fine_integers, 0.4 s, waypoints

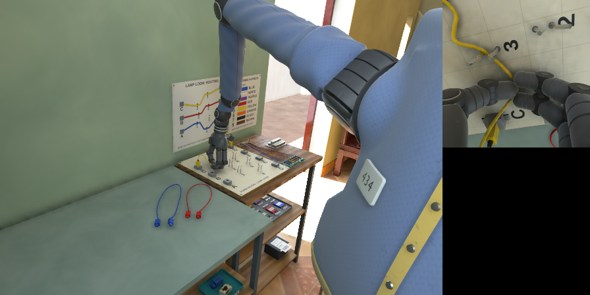R 291 -1005 23, 11 5 -99, -43 90 0, 0, tips 0 -10 160, 15 6 160, -15 6 161. Base. Camera 399 287 684, -10 -91 -40, -100 9 5
29122,-100542,2252,-6666,29471,368,0,0,-1020,15958,1517,613,16046,-1517,642,16092,0,0,0

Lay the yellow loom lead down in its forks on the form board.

29158,-100334,2262,-6859,29560,482,0,0,-670,15608,1517,375,15837,-1517,381,15849,6,5,3
